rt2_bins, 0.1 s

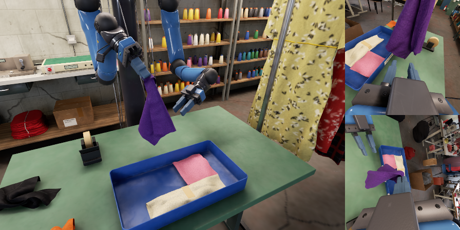R 612 -108 351, 63 37 -68, 73 1 68, 2. L 590 35 172, 30 -84 -46, -94 -34 0, 33. Base. Camera 1227 -285 548, -79 36 -49, 42 91 -1

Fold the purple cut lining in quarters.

0 129 126 128 128 126 138 247 127 128 128 128 128 128 167 128 128 128
